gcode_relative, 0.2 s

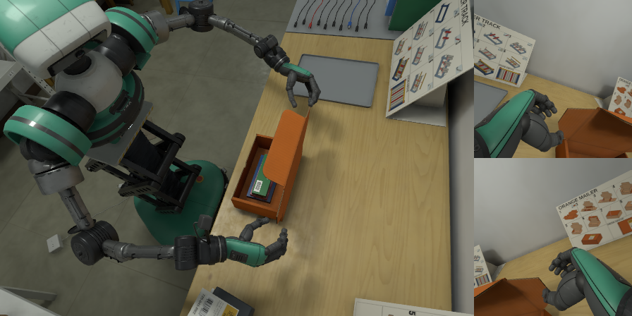R 658 -205 189, 30 83 -47, 94 -34 0, 36, tips 15 21 124, 22 72 125, 4 72 125, -13 73 122, -28 75 109. L 630 207 184, 28 -81 -52, -94 -33 0, 36, tips 15 -22 124, 21 -72 125, 4 -73 125, -13 -73 122, -28 -75 109. Base. Camera 744 -396 889, -30 43 -85, 93 34 -15

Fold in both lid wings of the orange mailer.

T1 G91 G1 X0.7 Y0.6 Z0.6 A0.0 B0.0 C0.0 S36.4
T2 G91 G1 X14.1 Y-2.3 Z2.0 A-1.8 B-0.5 C0.0 S35.5
